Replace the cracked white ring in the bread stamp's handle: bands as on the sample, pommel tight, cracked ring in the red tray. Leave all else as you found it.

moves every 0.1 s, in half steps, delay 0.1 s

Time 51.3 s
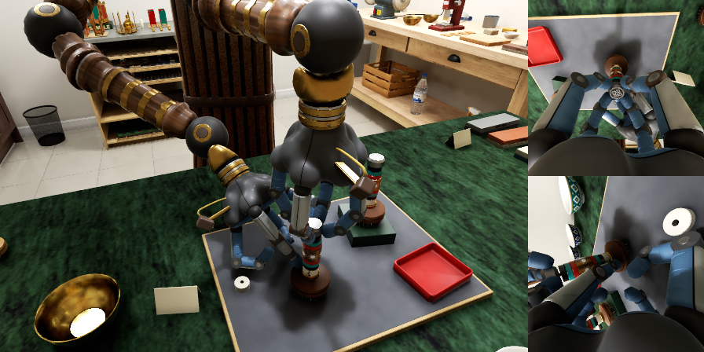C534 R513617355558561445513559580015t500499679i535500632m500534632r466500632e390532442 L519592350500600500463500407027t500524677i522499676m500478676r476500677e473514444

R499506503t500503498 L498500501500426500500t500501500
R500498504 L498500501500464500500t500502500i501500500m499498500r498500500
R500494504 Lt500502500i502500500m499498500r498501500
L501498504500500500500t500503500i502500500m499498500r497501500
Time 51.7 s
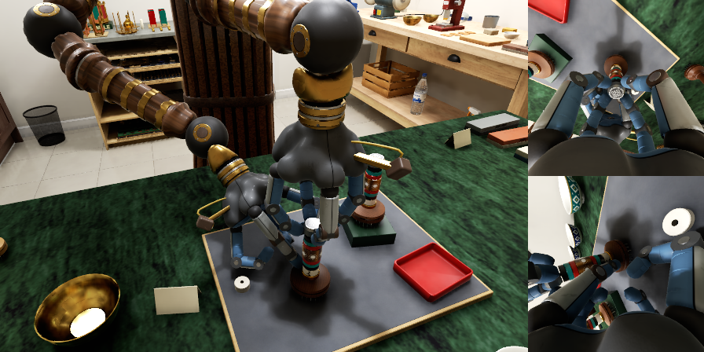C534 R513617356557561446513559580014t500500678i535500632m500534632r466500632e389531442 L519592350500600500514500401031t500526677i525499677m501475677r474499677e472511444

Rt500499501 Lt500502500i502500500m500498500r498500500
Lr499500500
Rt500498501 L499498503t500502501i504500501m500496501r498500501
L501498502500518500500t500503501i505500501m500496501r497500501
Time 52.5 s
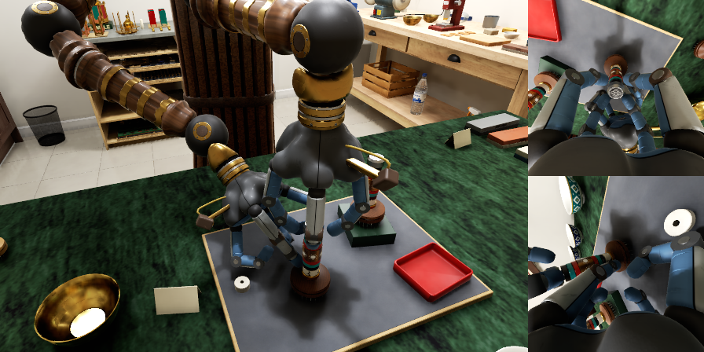C534 R513616355557562446513559580015t500500679i535500632m500534632r466500632e389530441 L519592349500600500477500403043t500532678i531500678m500469678r469500678e473513444

L500498504500592500500
L501498502500592500500e514506497
L499498503500592500500
L499496503500592500500
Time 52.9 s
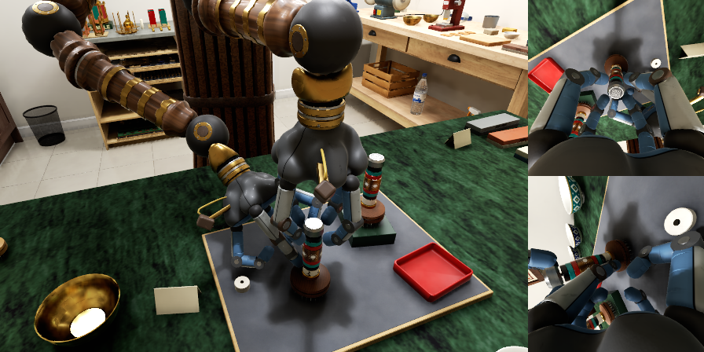C534 R513617355557562446513559580015t500500679i535500632m500534632r466500632e390530441 L519592350500600500418500442045t500533679i532500678m500468678r468500678e473516445

L500498504500592500500
L501498502500592500500e517508493
L501500502500592500500
L501498502500592500500
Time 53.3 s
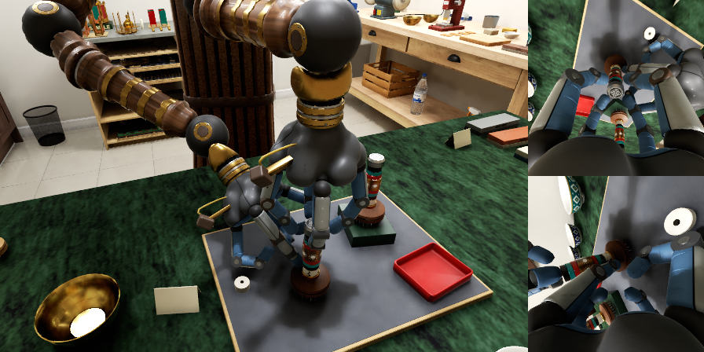C534 R513617355557562446513559580015t500500679i535500632m500534632r466500632e390530441 L519592350500600500401500510045t500533679i532500678m500468678r468500678e474518445

L500498504500594500500e514510497
L499498503500594500500
R499498503 L499498503500592500500
L501500504500592500500e518512495
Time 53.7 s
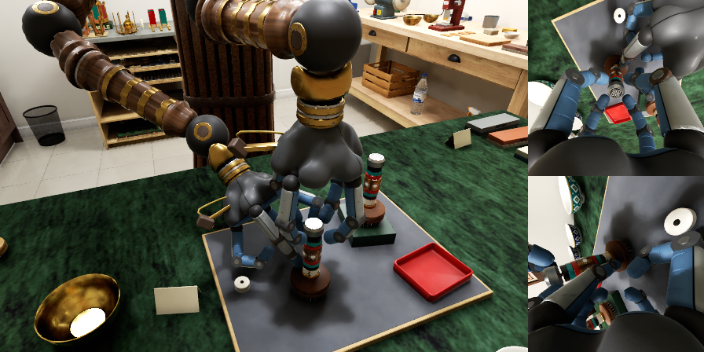C534 R513617355557562446513559580015t500500679i535500632m500534632r466500632e390530441 L519591350500600500432500574045t500533679i532500678m500468678r468500678e474521446

L501498504500592500500
L499498503500592500500
L501500504500592500500e518510495
L501498502500594500500
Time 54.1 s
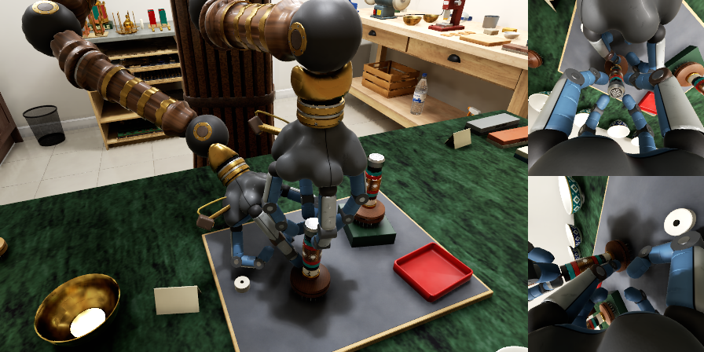C534 R513617355557562446513559580015t500500679i535500632m500534632r466500632e390530441 L519591350500600500498500600045t500533679i532500678m500468678r468500678e476525446

L501496502500596500500
R501504502 L500498504500596500500e519512495
R501510502 L500500504500596500500t500499500
R501510504 L499498503500596500500t500494500i495500501m500505501r505500501
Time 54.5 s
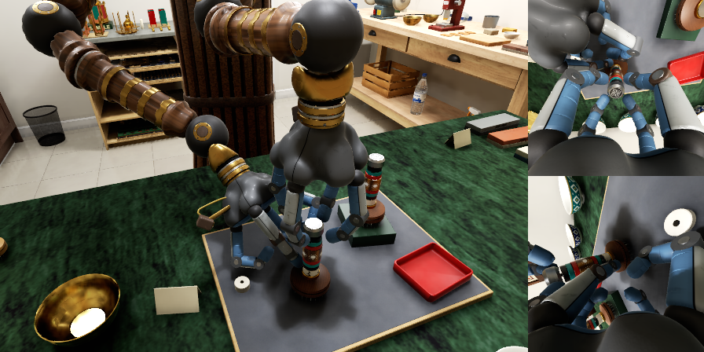C534 R513617355557562446513559580015t500500679i535500632m500534632r466500632e390531441 L519592350500600500566500575045t500533679i532500678m500468678r468500678e478528447

L501500502500596500500t500489500i490500501m500510501r511500501e520512496
L501500502500580500500t500496498i495500498m500505498r505500498
Rt500502499 L502500499500542500500t500499500i498500499m500502499r502500499
Lt500498499i498500499m500502499r504500498
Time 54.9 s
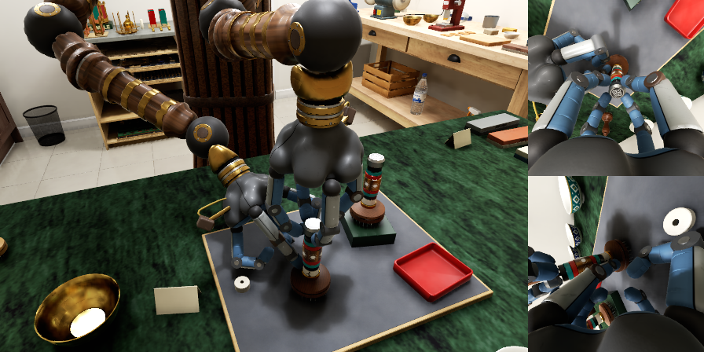C534 R513617355557561446513559580016t500498679i535500632m500534632r466500632e390532442 L519591350500600500599500515031t500525679i525500679m500475679r473500680e480532447

Rt500503499 Lt500492497i489500496m500511496r513500495
Lt500488494i483500492m500517492r518500492
L499498503500484500500t500490495i487500494m500514493r516500493
L499498503500446500500t500489495i487500493m500514493r516500492e493476494
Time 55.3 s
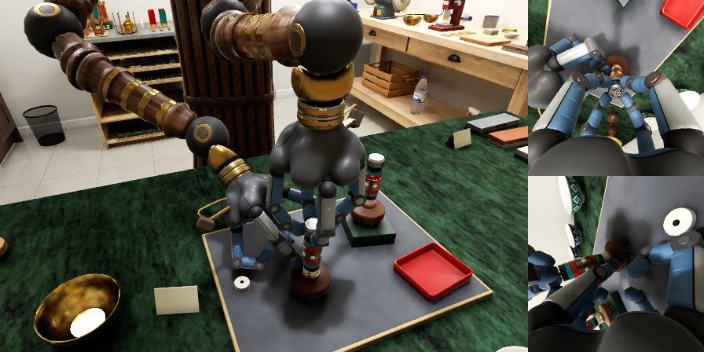C534 R513617355557561446513559580015t500499679i535500632m500534632r466500632e390532442 L519592350500600500599500510028t500524678i523500678m500477678r475500678e481532447

L499498503500416500500t500488494i485499492m499516492r518500491
L499498503500406500500t500487494i482499491m498518491r520501490e495474491
L498498501500406500500t500485492i480499489m498520489r522501488
L498498501500406500500t500486493
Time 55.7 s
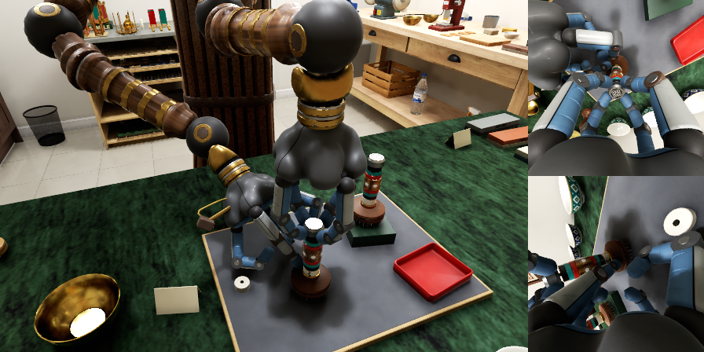C534 R513617355557561446513559580015t500499679i535500632m500534632r466500632e390532442 L519592350500600500579500561027t500523678i522501677m501477678r476499678e478528446

L501498502500408500500e502480493
L500498500500408500500i481499490m497520489
L498500501500406500500
L501500502500408500500e503484492
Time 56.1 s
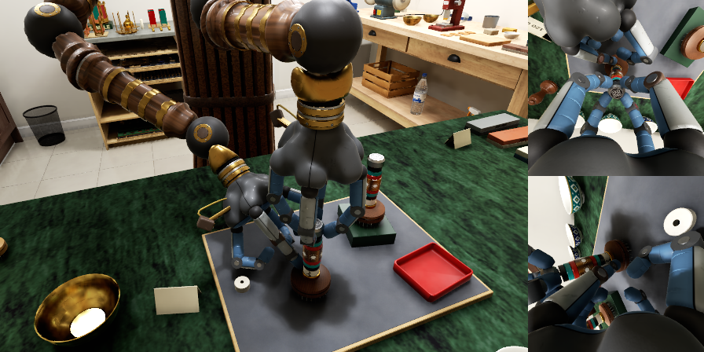C534 R513617355557561446513559580015t500499679i535500632m500534632r466500632e390531442 L519592349500600500519500598027t500523678i522501677m501477678r476500678e476524446

L501500502500408500500
Rt500502498 L500500500498408501500
L500500500498408501500e505484492
L501500502501406502500
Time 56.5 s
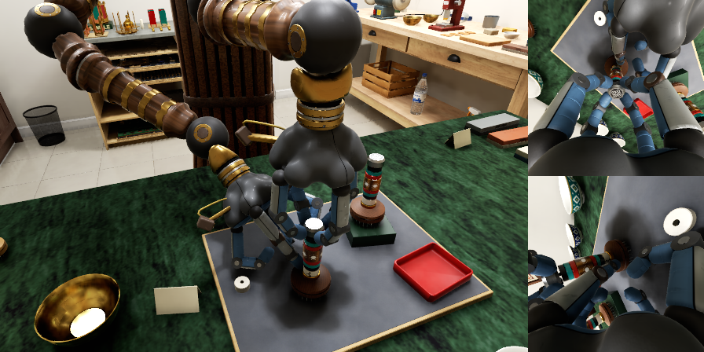C534 R513617355557561445513559580016t500499679i535500632m500534632r466500632e390532442 L519592349500600500450500587026t500523678i522500677m501477678r476500678e475521445

L501500502501406502500
Rt500504498 L501500502500408500500e506486493
L501500502500408500500m497521489r522502488
L501500502500408500500
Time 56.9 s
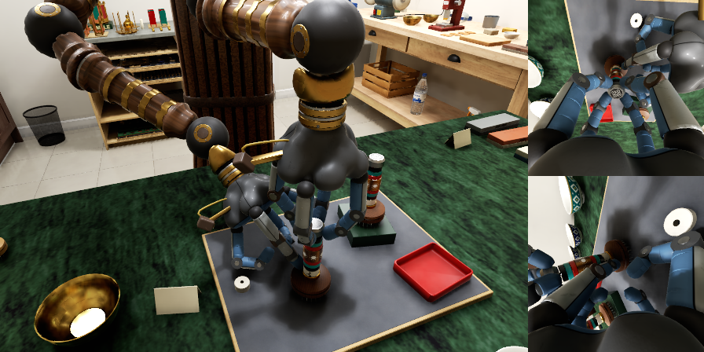C534 R513617355557561445513559580016t500498679i535500632m500534632r466500632e390532442 L519592349500600500403500523026t500523678i522500678m501477678r476500678e475517444

Rt500505497 L501500502500408500500
L501500502500408500500e505488496
L501500502500408500500
L499500503500406500500
